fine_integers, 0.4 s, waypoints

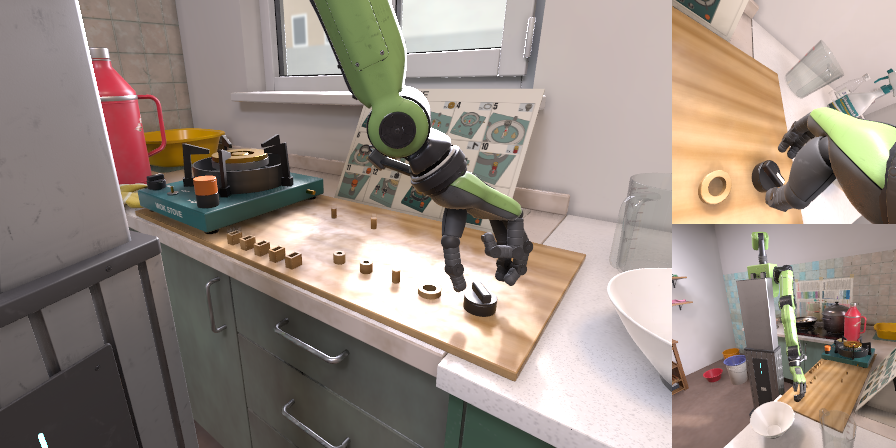R -427 -384 857, -17 18 -97, -74 -68 1, 50, tips 15 14 125, 23 79 125, 6 80 126, -10 40 66. Base. Camera -469 91 1097, 43 -83 -35, -89 -46 -2
-42709,-38380,85690,-27709,12169,3500,5007,1476,1443,12474,2340,7944,12545,593,7956,12552,-1024,4015,6590,0,0,0

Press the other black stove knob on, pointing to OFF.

-42672,-38332,83284,-27634,12111,3255,4128,1476,1943,12474,2340,7494,12545,593,7456,12552,-1022,4015,6600,-6,0,4
